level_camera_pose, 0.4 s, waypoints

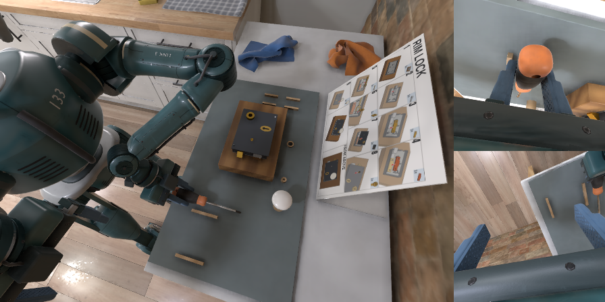R -267 360 18, 1 100 1, 44 -1 90, 110. L -160 601 179, 50 85 -15, 29 0 96, 33. Base. Camera 656, -7 88 47, 100 7 0
R433590255501600501544499590110 L460650295550585485529500596033 B500500500

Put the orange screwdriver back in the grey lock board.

R433590254500600500545500590110 L460656295553583482533500595000 B499500500
